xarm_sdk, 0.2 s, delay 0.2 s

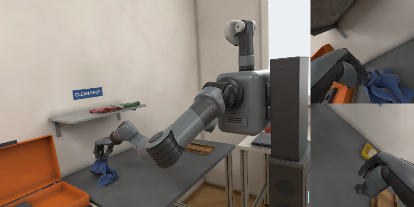R 471 -57 55, 10 0 -99, 99 8 10, 24, tips 17 26 124, 25 67 124, 6 67 124, -14 67 121. L 604 402 125, 31 11 -94, -89 -32 -33, 0, tips 16 -40 124, 24 -52 125, 6 -50 125, -13 -48 121. Base. Camera -295 928 502, 69 -71 -13, -72 -69 -8
right.set_servo_cartesian([471.5, -57.4, 55.5, 174.3, 0.7, 94.3])
right.set_gripper_position(214)
right.move_thumb(16.7, 26.4, 123.7)
right.move_index(25.4, 67.1, 124.3)
right.move_middle(5.6, 67.2, 124.3)
right.move_ring(-14.4, 67.1, 121.2)
left.set_servo_cartesian([603.6, 402.1, 125.2, -160.5, -0.1, -69.9])
left.set_gripper_position(0)
left.move_thumb(15.5, -39.6, 124.0)
left.move_index(23.9, -51.9, 124.8)
left.move_middle(5.6, -49.8, 125.2)
left.move_ring(-12.6, -48.1, 121.2)
base.move(0.0, 0.0, 0.0)

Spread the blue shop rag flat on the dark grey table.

right.set_servo_cartesian([471.3, -57.5, 55.4, 174.3, 0.7, 94.3])
right.set_gripper_position(217)
right.move_thumb(16.8, 26.3, 123.7)
right.move_index(25.2, 67.2, 124.3)
right.move_middle(5.6, 67.6, 124.3)
right.move_ring(-14.2, 67.1, 121.2)
left.set_servo_cartesian([562.4, 351.6, 150.2, -161.7, -0.3, -80.8])
left.move_thumb(20.9, -72.5, 108.1)
left.move_index(22.0, -33.7, 116.0)
left.move_middle(5.6, -38.7, 119.3)
left.move_ring(-12.2, -48.0, 121.2)
